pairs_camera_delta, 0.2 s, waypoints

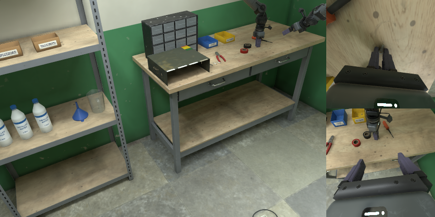R 881 -540 1825, -22 9 97, 90 -37 23, 94. L 773 -519 2152, 7 82 57, 6 57 -82, 15. Base. Camera 1781, -7 -82 -57

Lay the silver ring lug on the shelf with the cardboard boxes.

R: position x=+0 y=+0 z=+0 | L: position x=+0 y=+1 z=+1 rotation rx=+0.0 ry=-0.1 rz=+0.1 grip=-5 | base forward=+0 left=+0 turn_left=+0.0
